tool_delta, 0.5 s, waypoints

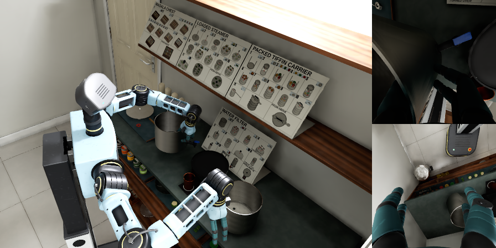R 135 928 605, 0 100 0, -34 0 94, 112, tips 19 -66 131, 19 66 131, -19 66 131, -19 -66 131. L 38 1117 1278, -20 96 18, 71 27 -65, 0, tips 18 6 129, 19 -7 130, -19 -8 130, -19 5 130. Base. Camera 1317, 3 62 78, 100 -5 0

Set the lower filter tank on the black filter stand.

R500500500500500500500 L484529471502520572501t500476485i500539465m500537470r500464469 B500500500
